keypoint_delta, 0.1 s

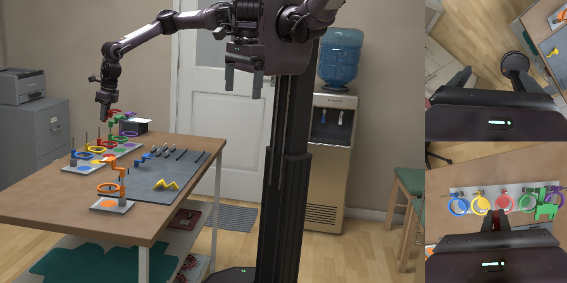R -435 470 1894, -17 99 5, 31 1 95, 13. L 88 203 1186, 0 100 0, -53 0 85, 110. Base. Camera 661, 1 28 96, 100 -5 0

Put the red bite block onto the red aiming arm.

R474503534504500513496500488 L500500500 B500500500
